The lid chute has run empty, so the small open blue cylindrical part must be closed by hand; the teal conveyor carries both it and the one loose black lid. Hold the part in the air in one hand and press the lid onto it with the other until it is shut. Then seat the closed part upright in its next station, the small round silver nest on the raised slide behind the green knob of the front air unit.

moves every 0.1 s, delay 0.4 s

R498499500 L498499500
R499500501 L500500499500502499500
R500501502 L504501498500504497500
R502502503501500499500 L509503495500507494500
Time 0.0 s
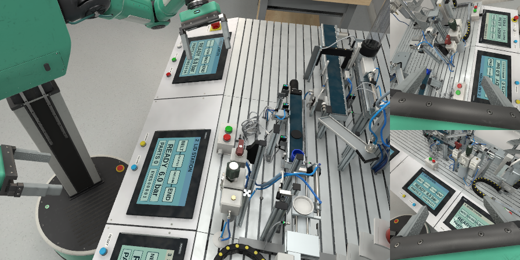C551 R421649342574562527552473419110e312677318 L506648441522568430409540510110e456673536

R505503505501501498497 L513505491500512491495
R507506507502501498500 L518506488499517488500
R508507508502500498500 L522508487499521485497
R510508509502501498500 L523510486499523481500
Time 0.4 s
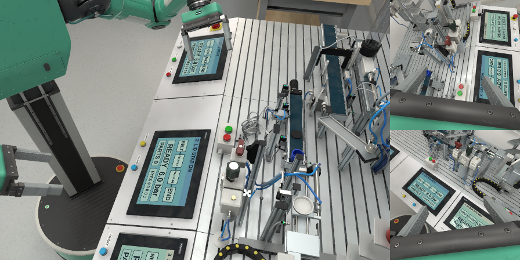C551 R422650342574562527552474419110e312678319 L508649440521567429411544516110e457673536

R512510510503501497495 L523510486499524478497
R513512513504501497500 L521510487500524477500
R515513514503501497497 L519510488500524475500
R517514515504501496500 L519511489500524474500
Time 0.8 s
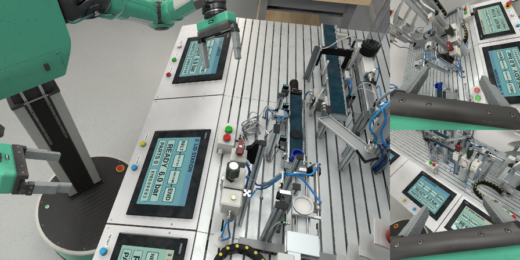C551 R426653345576559528550475417107e314682322 L518653434512563423432562540102e462673533

R518514515504502496497 L518511490500523473495
R518515515504502496500 L517511490500523472500
R517515515504502496497 L517511490501523471497
R517515515504501496500 L517511491502523470500
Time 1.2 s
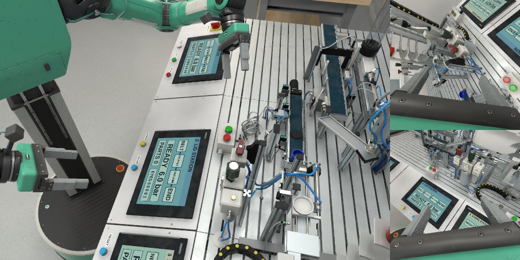C551 R434660351579553530548477415099e317688328 L528658428505560420477579557099e468672529

R518514515504501496500e509516523 L516512491503523469497
R518514515504502496500 L516512491504523469500
R518515516504502496494 L516513492504523468497
R518515516504502496500 L516513492505524467500
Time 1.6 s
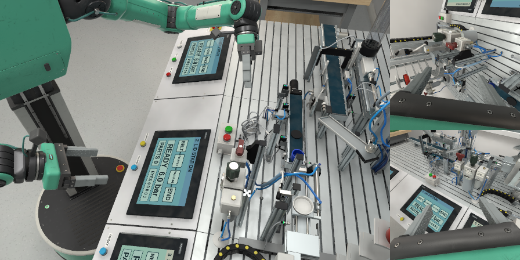C551 R442667358583547531544480413093e320695336 L536664424502559420533576556091e474671525

R518514515504502496500 L516513492507525467497
R518514515504501496500 L516513493508525467500
R517515515504501496495 L515514493509526467497e516484497
R517515515505502496500 L516514493511527466500e517481497
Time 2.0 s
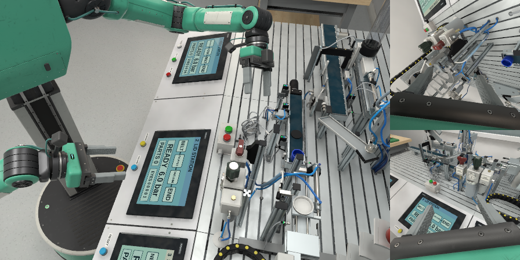C551 R451674365586540532541483410087e324701347 L544670420502563423581544539085e480669522

R518514515505502495497 L516513494512527466497e517480496
R518514515504502496500 L515514494513528467500e517479496
R518515515504501496497 L516515495516529467500
R518515514504501496500 L516514495518529467500
